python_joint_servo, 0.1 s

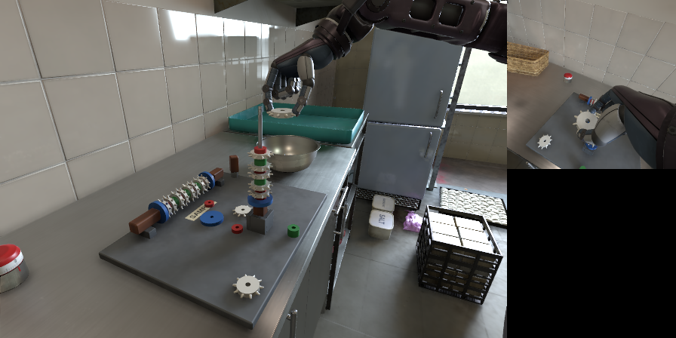R joints 104 78 -90 123 102 -55 37, 424 -182 281, -13 43 -89, 96 29 1, 18, tips 13 19 104, 12 62 105, 5 38 53, -8 36 48, -18 35 43. Torso joints 763. Base. Camera 156 186 372, 62 -68 -40, -74 -67 -1
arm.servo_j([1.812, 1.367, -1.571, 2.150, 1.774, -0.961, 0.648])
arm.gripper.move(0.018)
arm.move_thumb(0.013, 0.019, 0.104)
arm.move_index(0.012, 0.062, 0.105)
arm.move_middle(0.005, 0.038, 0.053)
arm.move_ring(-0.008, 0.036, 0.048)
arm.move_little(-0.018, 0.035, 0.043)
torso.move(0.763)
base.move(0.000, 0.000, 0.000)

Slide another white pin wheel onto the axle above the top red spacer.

arm.servo_j([1.827, 1.296, -1.548, 2.014, 1.813, -1.004, 0.609])
arm.gripper.move(0.004)
arm.move_thumb(0.014, 0.026, 0.103)
arm.move_index(0.013, 0.055, 0.104)
arm.move_ring(-0.009, 0.036, 0.048)
